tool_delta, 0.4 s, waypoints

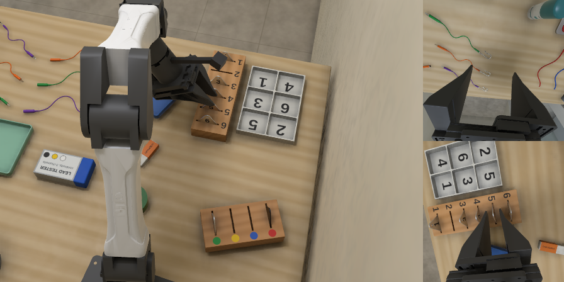R 1 812 573, 48 87 -12, -23 -1 -97, 22. L -593 777 711, 2 100 -1, -95 2 32, 75. Camera 890, 0 87 50, 100 0 0

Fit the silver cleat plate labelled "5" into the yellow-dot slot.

R485497522501499500500 L500500500
